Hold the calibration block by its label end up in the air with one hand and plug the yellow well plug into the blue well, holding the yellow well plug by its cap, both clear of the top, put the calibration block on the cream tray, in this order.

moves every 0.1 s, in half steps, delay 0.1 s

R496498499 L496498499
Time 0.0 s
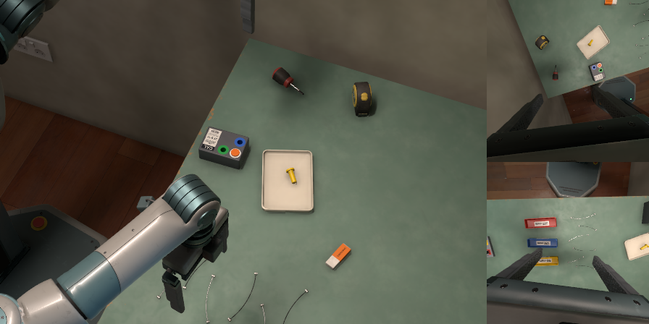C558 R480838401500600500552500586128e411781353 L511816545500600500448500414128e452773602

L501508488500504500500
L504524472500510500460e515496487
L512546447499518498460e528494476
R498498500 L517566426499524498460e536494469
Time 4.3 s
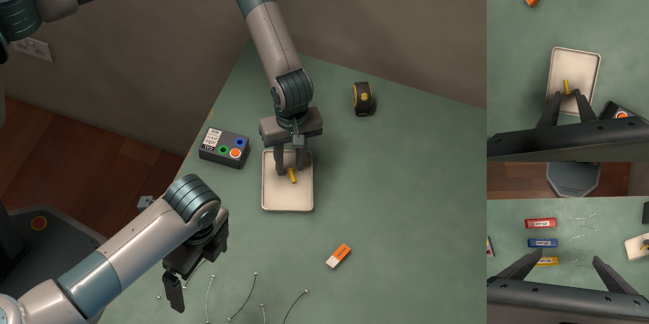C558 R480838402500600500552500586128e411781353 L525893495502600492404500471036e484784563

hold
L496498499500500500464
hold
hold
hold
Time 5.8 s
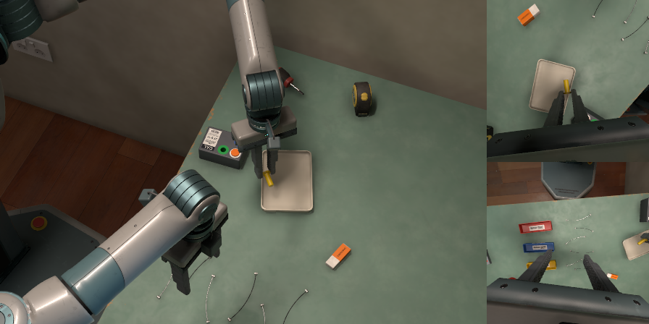C558 R480842407499600501557500582065e413783354 L509880483504600493408501461019e484778563

R492522527502510500485 L385498421500480502500e526492434
R492520527500510500500 L385508423500480502500
R492520527500510502500 L386520424500478502500
R494518527501510502500 L390530427500478502500
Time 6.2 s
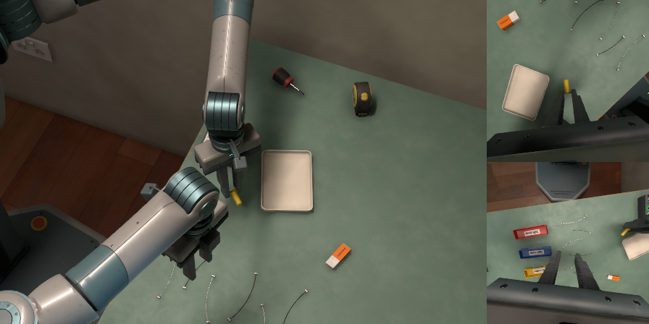C558 R479846411499600501562500579036e414786356 L491880471504600494413501451019e487776553

R494520527502510500500 L403544434500480502500
R494520527502510500500 L418552446498484501500e520538416
R494518525502508500500 L441552461498490500500e515540438
R493516523502508500500 L462546477498494500500e508532459
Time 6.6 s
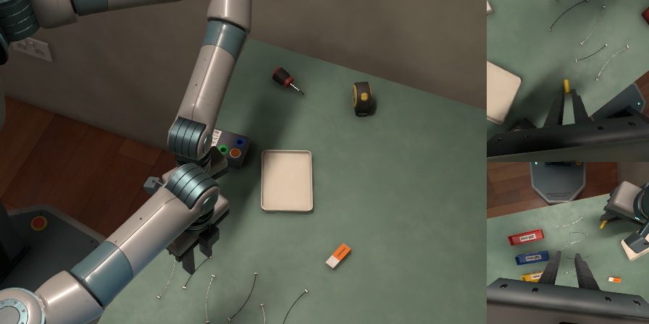C558 R478849416498600502566500575036e415788358 L476888460504600494419500441019e491781539

R493512519500506500500 L482534490
R495510513500506500500 L493522496
R496504507
hold
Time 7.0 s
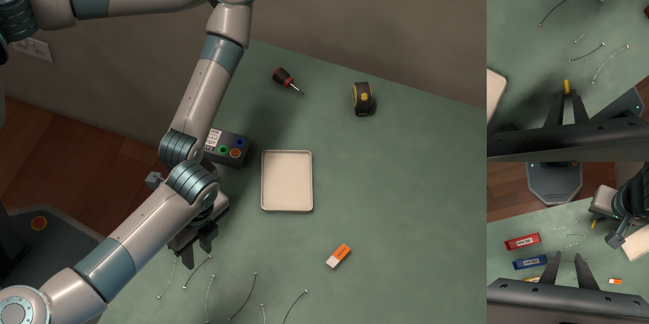C558 R478852419498600502569500573036e416790360 L473893458505600494420500440019e492786534

L496500499
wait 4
R494496499 L498500500
hold
hold
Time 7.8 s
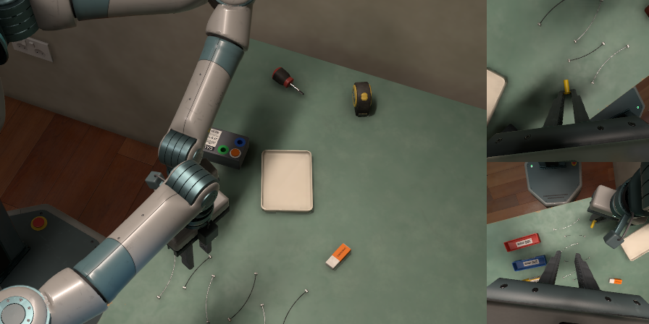C558 R478852419498600502569500572036e416790360 L473894458505600494420500440019e492786534

hold
hold
L498500500502500500513
hold
hold
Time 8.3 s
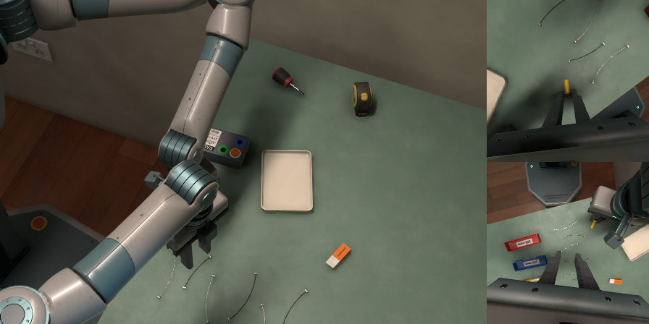C558 R477852419498600502569500572036e416790360 L473894458505600494420500440032e492786534

L496498499500500500500
hold
hold
L497474503
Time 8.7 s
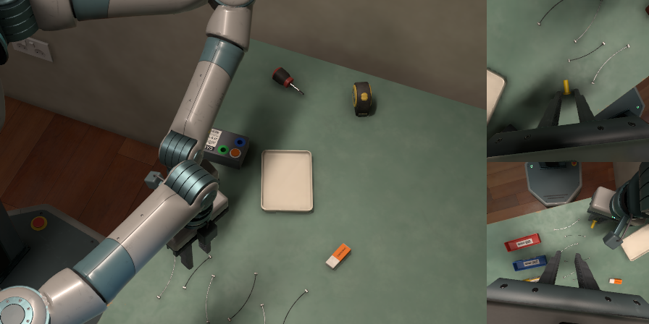C558 R477852419498600502569500572036e416790360 L473894458504600494420500440032e492786533

L500450508500498500500
L502420525500490500500
R495498503 L507404547502480500540
R493504521500502500500 L510402570503470503540e477446589
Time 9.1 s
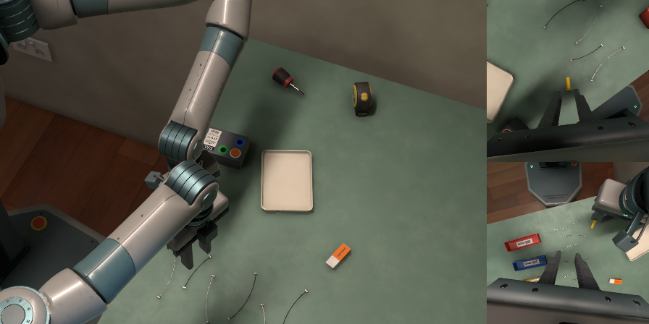C558 R477852419498600503569500572036e416790360 L473886461504600494422500438032e492783536

R490510543500504500500 L514410590503466505540e466450607
R487522573502506500500 L514428604503464505526e458464617
R484530595502508500500 L516444615503464505500e449482628
R483538607502510500500 L519462622503464503500e441496626
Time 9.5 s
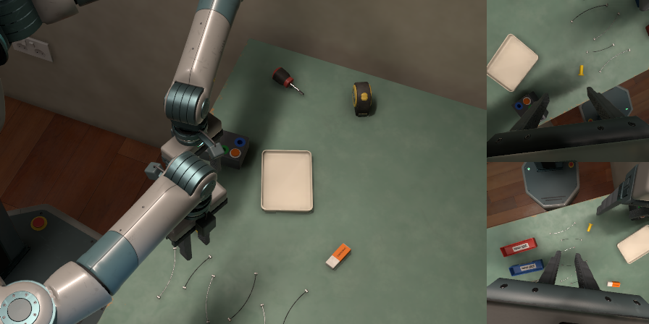C558 R476854426497600503571500571036e418791363 L476872475503600496435499424096e487774553

R481544608502510500500 L520476624503466503500
R481552605502512500500 L520496626505466503500
R480560600501512502500 L517516621505466505500
R483572590502510500500 L514538604505468503500
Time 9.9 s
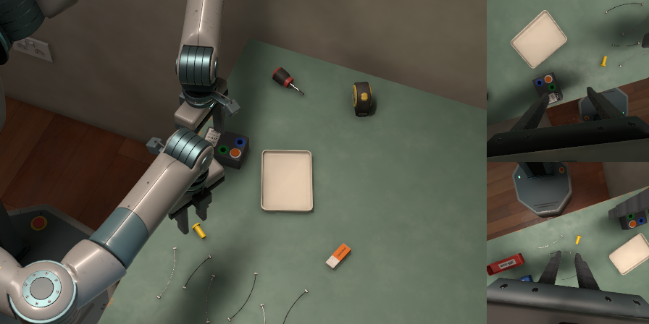C558 R474862444497600504575500566036e422796373 L479869495502600498451499413096e476775575

R485582581502510500500 L512554581503472503500e457544560
R488586561502510500500 L506556551504478501500
R490584543502510500500 L504550528502482500500
R492570525 L499532512
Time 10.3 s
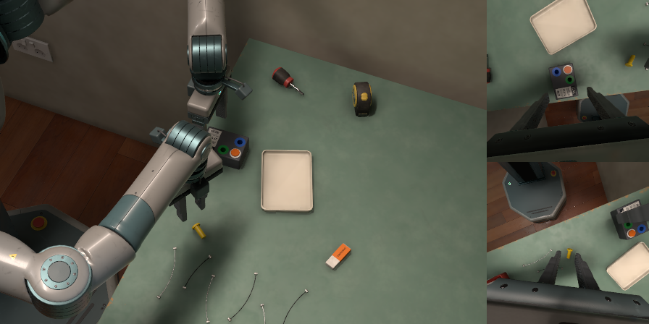C558 R472875457496600505579500562036e425804383 L482877508500600500465500406096e468782587

R495554513
R497530505500502500500
R498514501500502500500 L498498500
hold
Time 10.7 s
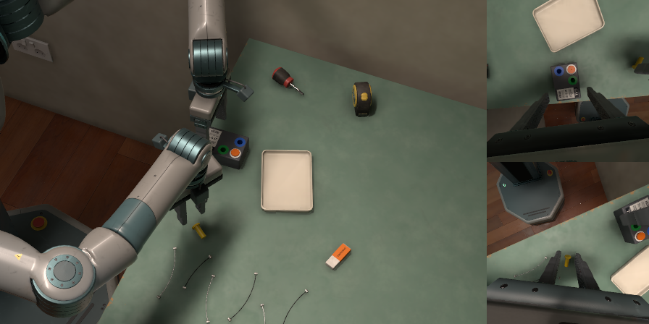C558 R471884459496600505580500560036e425810387 L482880509500600500468500405096e468783588

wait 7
L499496498
hold
hold
R498510500 L498514500
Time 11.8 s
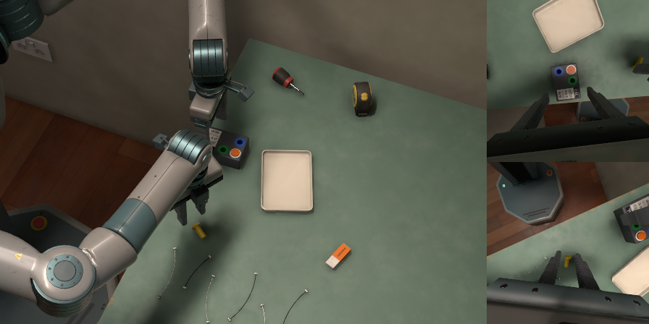C558 R471884459496600505581500559036e424811387 L482880509500600500468500405096e468783588

R498522500 L498530500
R500534500 L498548500
R500538500500502498500 L500554498
R500536500 L500552500
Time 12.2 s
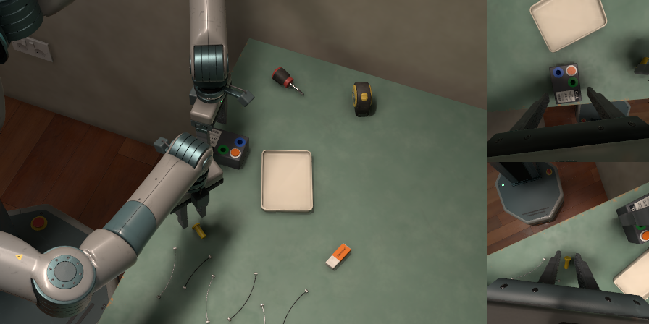C558 R472888459496600505581500559036e424812387 L482886509500600500469500405096e469785587

R498530500 L498542500500500500500
R498522500 L498530500
R498512500 L498518500
R498506500 L498510500
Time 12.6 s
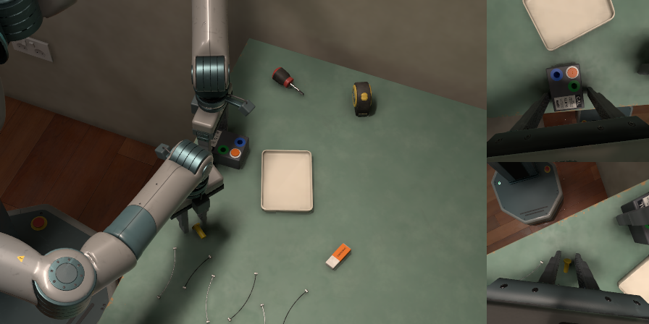C558 R472893459496600505581500558036e423815388 L482893509500600500468500405096e471787584

hold
hold
R498498500500500500490 L498498500500500500484
hold
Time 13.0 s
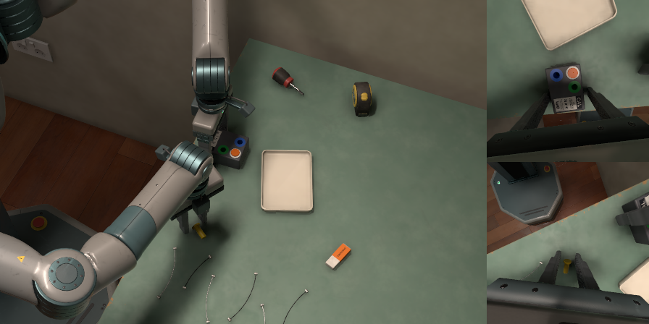C558 R472894459497600505581500558033e423816388 L482894509500600500468500405094e471788584

hold
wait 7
R496498501
R496498501500500500474 L498496500500500500460
L498496500500500500460
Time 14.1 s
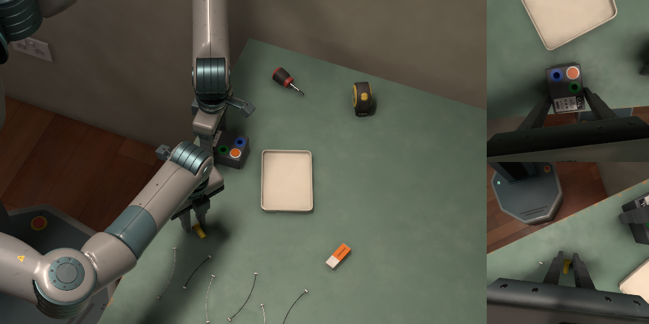C558 R472894460496600505581500558022e423816388 L482894509500600500468500405080e471788584

L498498500500500500460
L498498500500500500490
R498494500 L497494497500500500490
R498478500 L497472495500500500490
R498460500504500501500 L496450491500504498500
R498446500513502505500 L495438485499516498500
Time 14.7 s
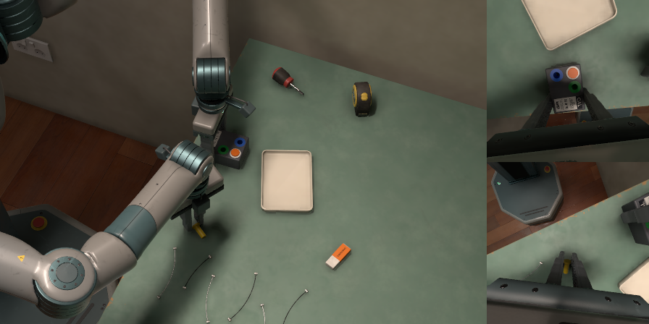C558 R472893460496600505581500558018e423816388 L482893509499600500468500405070e471787584

R498442500522506513500 L492440480497530495500
R498444500530508519500 L494448474497542495500
R500446500534508520500 L495454468495546495500
R500448502534508520500 L494460466497548495500
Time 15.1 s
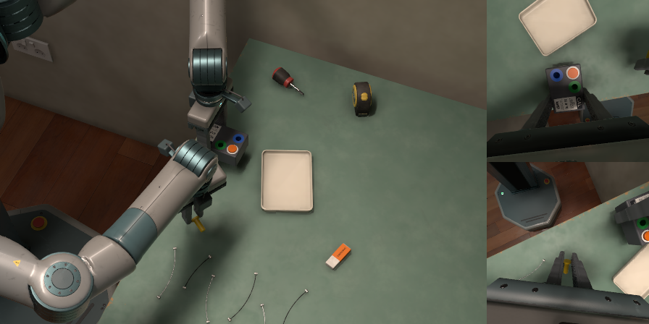C558 R472885460491598515583499556018e423813385 L482884506501600499456499410070e470785585

R502448500534508520500 L495464462495548495500
R500446502534508520500 L491466459495550495500
R501446502534508520500 L492470457495550495500
R500446500534508520500 L492472455495548495500e519484474
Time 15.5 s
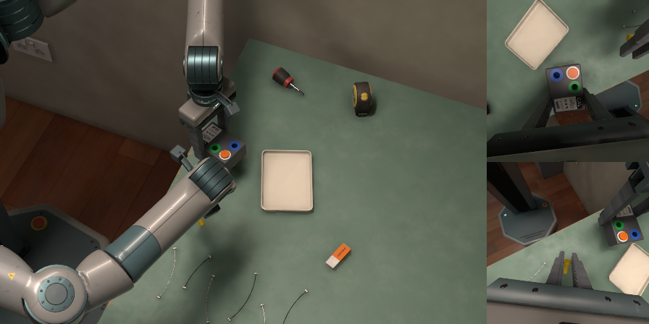C558 R473876460481592534585498552018e421815381 L481878500503600496433499426070e472783583

R500448500534508520500 L493476453495548495500
R500448500534508520500 L491478453495548495500
R501448502534508520500 L491480453495548495500
R501446502534508522500 L491482453495548495500
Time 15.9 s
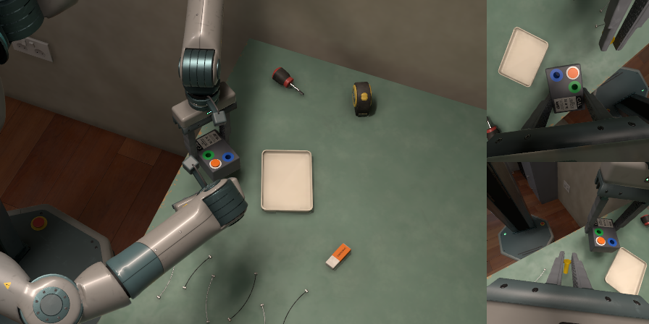C558 R473868460473581552588499548018e420818379 L480875493504600492415499447070e475781579

R501446502534508522500 L491484451493548496500
R500446502534508520500 L491486451493548496500
R501446502534508520500 L491486451495548495500e521488464
R500446500534508520500 L492486449495548495500e522488458
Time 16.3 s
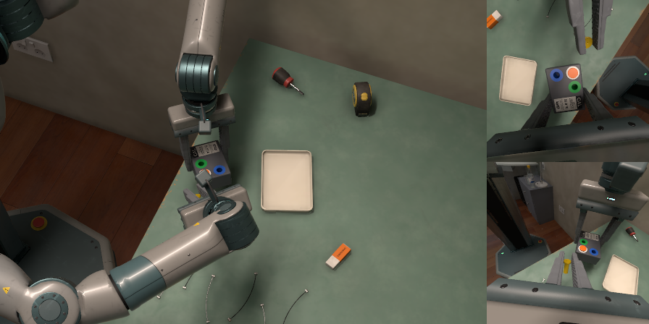C558 R474859461466565568590501544018e419820379 L479873485503599488404500472070e478780574

R502446500534508520500 L492488449495548495500e522486460
R502448500534508520500 L491490451495548495500
R502448500534508520500 L491490451493548494500
R502456500530508519500 L492492455495544495500
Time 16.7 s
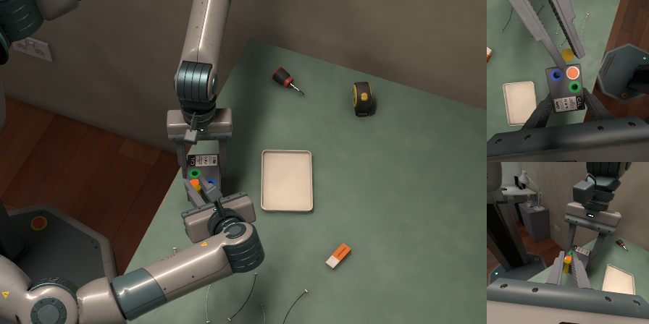C558 R475851461463547580592503540018e418823380 L478871477502599485400502500070e481778567

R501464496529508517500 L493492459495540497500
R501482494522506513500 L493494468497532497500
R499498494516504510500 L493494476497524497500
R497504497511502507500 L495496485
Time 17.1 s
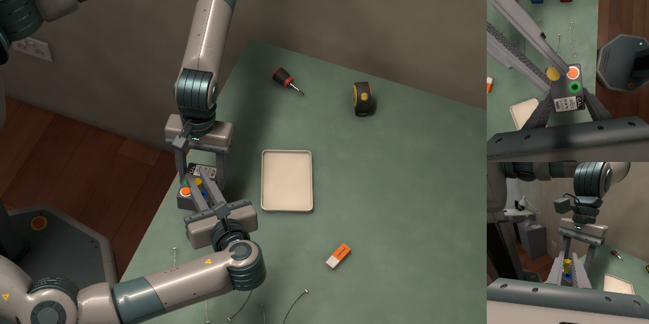C558 R476845460463529588593506537018e417827381 L478871470500598482403505523070e484777562

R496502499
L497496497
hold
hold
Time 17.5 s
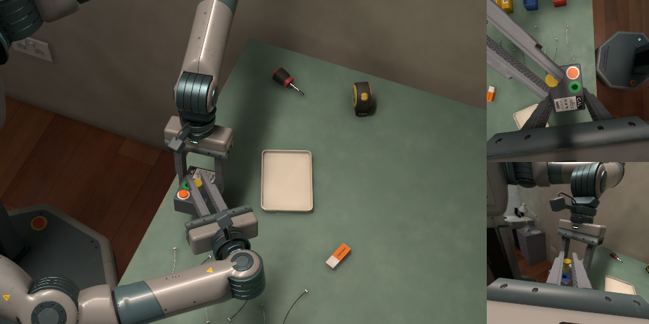C558 R476846460463524590593507536018e417828382 L477871468500598481404506529070e484777561

hold
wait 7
R494498501494500499500
R494502499489500495500
R494504499485500494500
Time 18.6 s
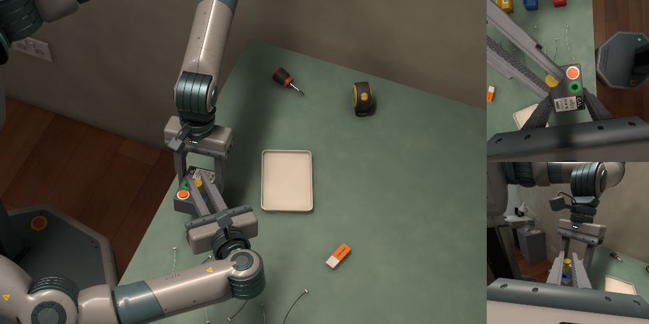C558 R476846460463525589593507536018e417828382 L477871468500598481404506529070e484777561

R496506499483500494500
R496506499485498494500
R496504499487498495500
R494506499
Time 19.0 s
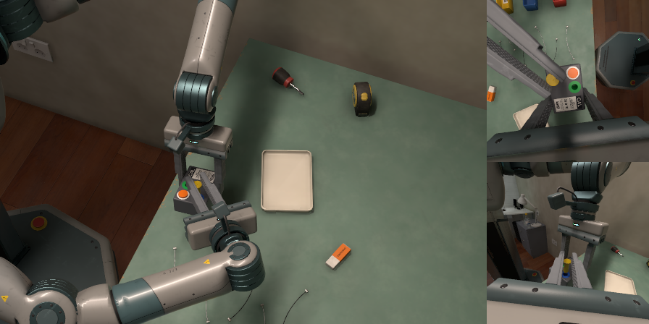C558 R475847460464535587593508536018e417826380 L477871468500598481404506529070e484777561

R494508499494500499500
R495512497
R497514497
R497510497
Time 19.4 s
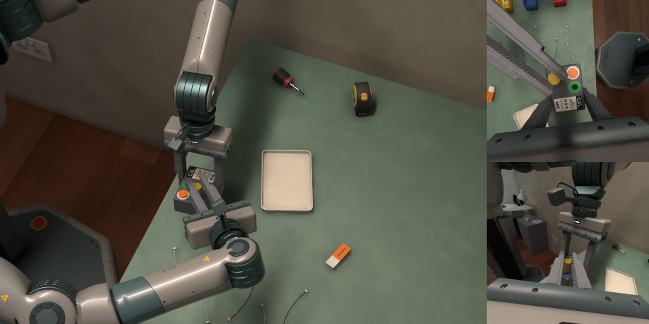C558 R475849460464538585593508536018e417826380 L477871468500598481404506529070e484777561

hold
hold
hold
R497504497
R497510497502500500500
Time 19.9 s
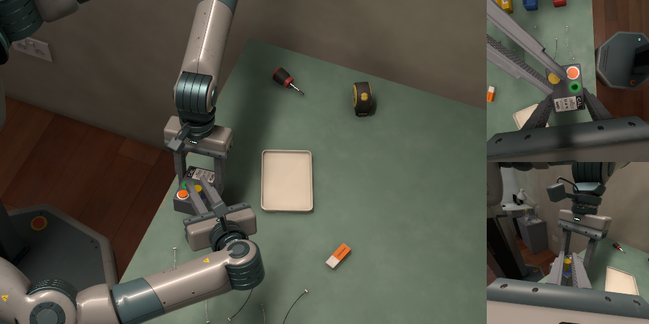C558 R475850460464538585593508536018e417826380 L477871468500598481404506529070e484777561

R497512495511500505500
R497508495520502509500
R497506495528502511500
R497506497530504511500
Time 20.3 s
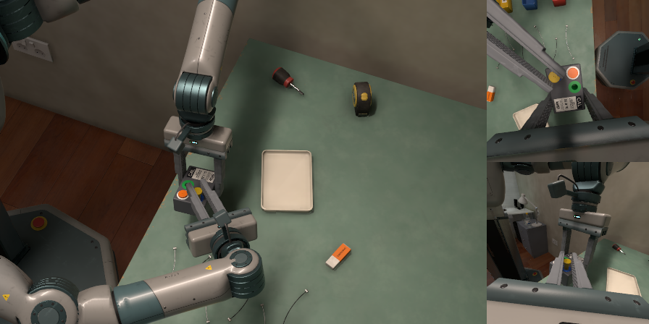C558 R475852459463531588593508536018e417828382 L477871468500598482404505529070e485777561

R495510497519502507500
R495516497506500501500
R495520497
R495524495499500498500
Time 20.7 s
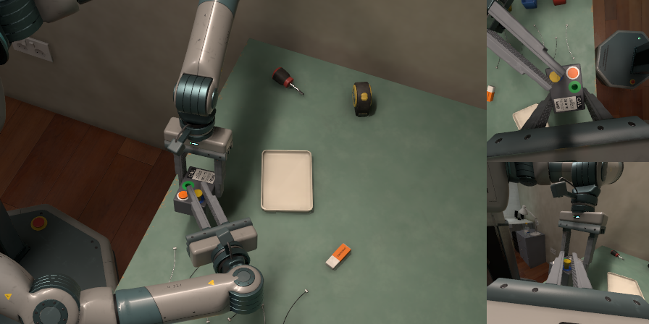C558 R476854458463520591593508536018e416832385 L477871468500598482404505529070e485777560

R495524495
R496526493
R495520495
R494510499
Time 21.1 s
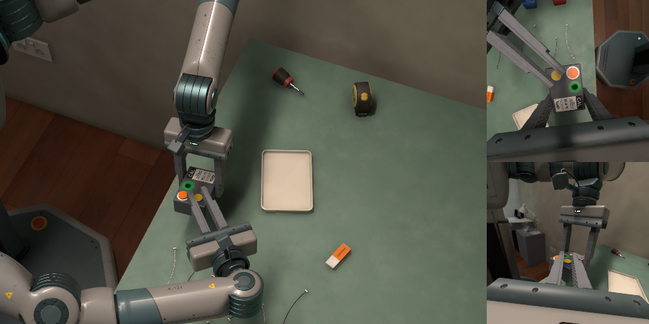C558 R476857458463520591593507536019e416832386 L477871468500598482404505529070e485777560

R496498501496500501500
R496488501494500501500 L499490498496500501500
R496486501
L498492500
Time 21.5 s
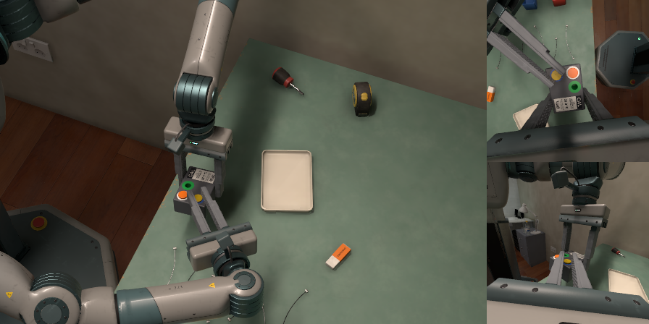C558 R476856458463521591593508536019e416832386 L477871468500598481404506529070e485777560

hold
hold
hold
R496496501500500500510
R496496501500500500509
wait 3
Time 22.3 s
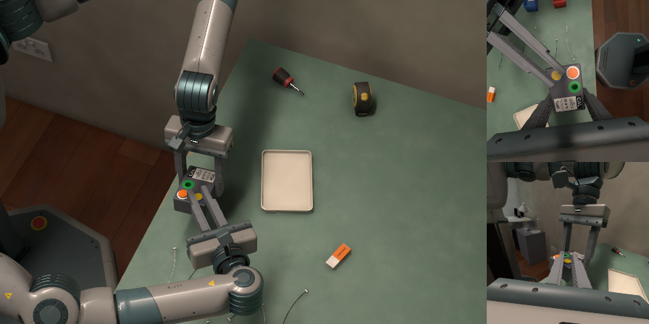C558 R476856458463522590593508536018e416832385 L477870468500598481404505529070e484777561

hold
hold
hold
R496494501
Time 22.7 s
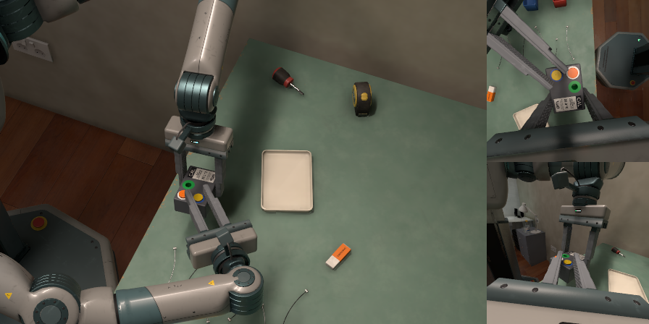C558 R476856458463522590593508536027e416832385 L477871468500598481404505529070e484777561

R496486501
R498472500 L507496506
R502456490 L525498516502496500500
R506438483 L553500529506490501500
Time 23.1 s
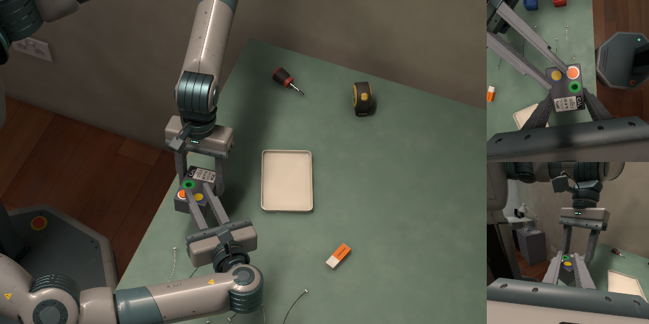C558 R476854458463522590593508536027e416831385 L478871468500598481404505529070e484777561

R510424474 L580504544510486500500e493496513
R511424472 L599506552512482501500e493494513
R510434474 L606508558512482501500e493498513
R507452481 L607512558512480501500e499502506
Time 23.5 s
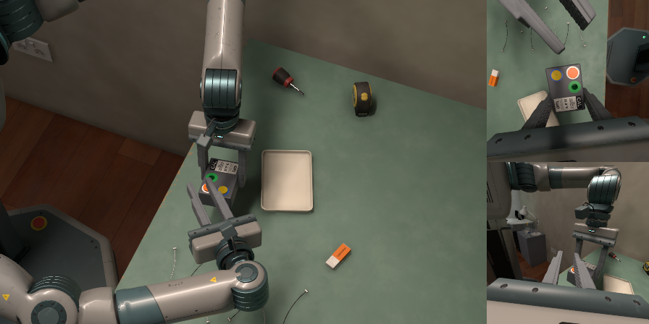C558 R478842454463522590593508536027e417826382 L491872475500599486402503521070e483777564

Re510478509 L609516561512480501500e502506499
L607522558512480501500e507506487
L606530558512480501500
L595536551511482498500
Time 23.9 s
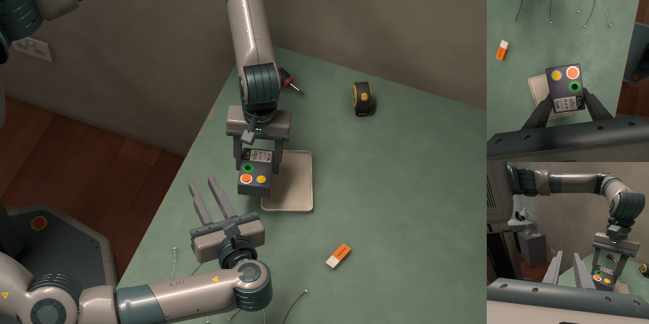C558 R479838453463522590593508536027e419823381 L509876485499600493401500510070e483777565

L580544544511484498500
L556546532
L532542520504494499500
L514530510
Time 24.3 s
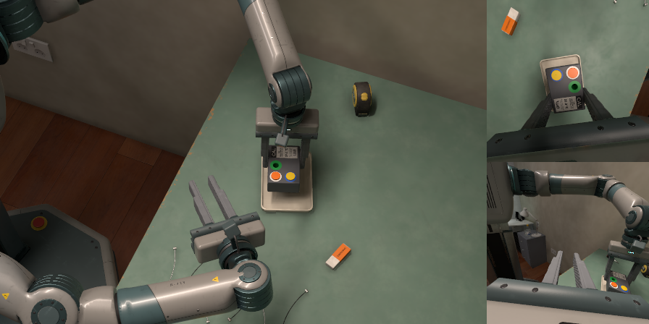C558 R479838453463522590593508536027e418823381 L522883492499600499400499502070e484780561

L503516503
hold
hold
hold
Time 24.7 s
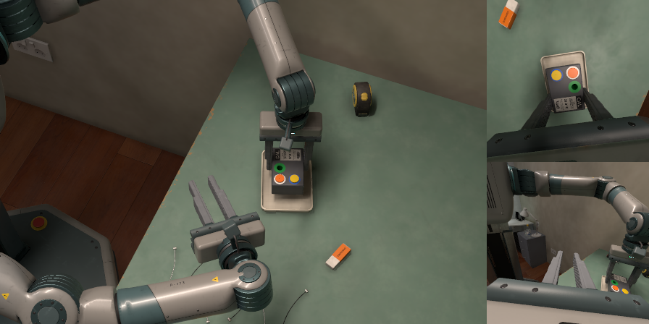C558 R479838452463522590593508536027e418823381 L524887493500600499400500501070e485783560

hold
L498506500
L498516500
L498524500
L499524498
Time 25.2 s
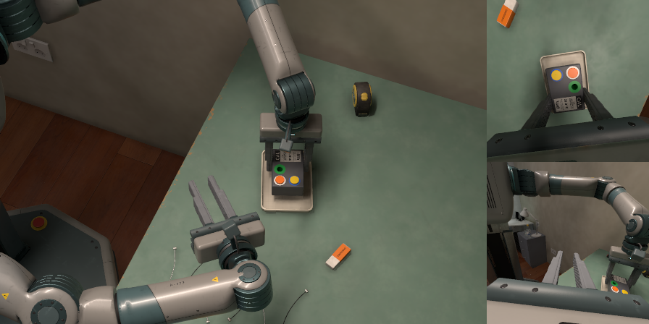C558 R479838453463522590593508536027e418823381 L524889493499600499400499501070e485783560

L499520498
L498514500
L496508499e507502487
L498502500500500500510
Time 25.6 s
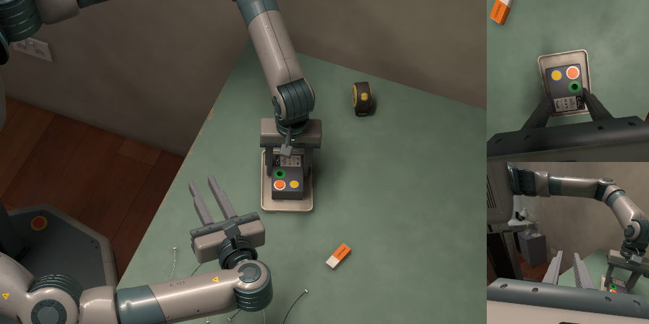C558 R479838453463522590593508536027e418823381 L524893493500600499400500501070e486785559

L496498499500500500507
hold
hold
hold
hold
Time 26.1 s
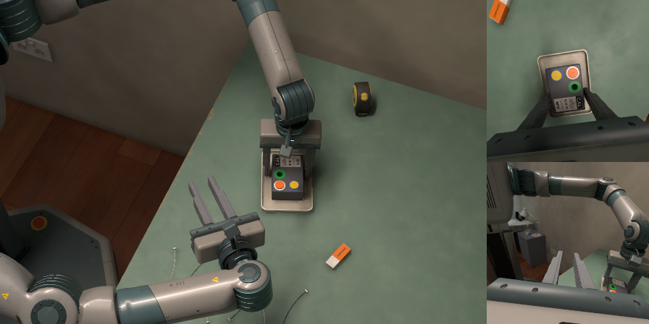C558 R479838452463522590593508536027e418823381 L524893493500600499400500501080e486785558

L498498500
hold
hold
L498474500
L496446499
